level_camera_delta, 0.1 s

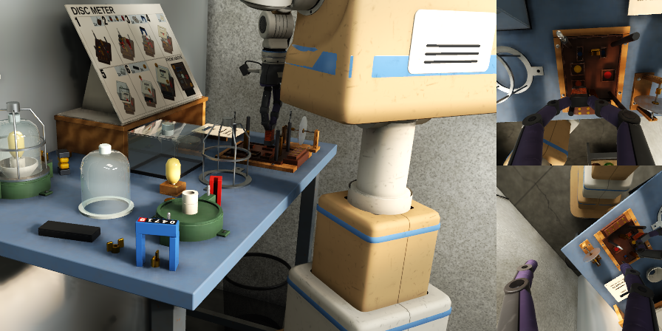R 233 178 1423, 0 100 0, -88 0 -47, 126, tips 0 -74 146, 0 74 147. L 71 312 1302, 1 100 0, 38 0 93, 23, tips 0 20 145, 0 -19 146. Base. Camera 413, 2 31 95, 100 -5 0

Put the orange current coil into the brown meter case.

R500500500500500500500 L499501499501500500485t500489496i500517494 B500500500
